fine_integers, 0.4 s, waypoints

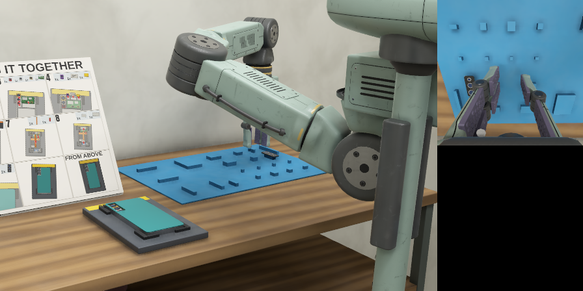R 700 -264 73, -1 0 -100, 17 99 0, 32. Base. Camera -332 943 477, 67 -70 -26, -72 -69 3
69982,-26357,7330,-2635,-31251,-59,3196,0,0,0

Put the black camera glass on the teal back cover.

71893,-33688,6244,-2500,-31275,77,3197,4,2,1
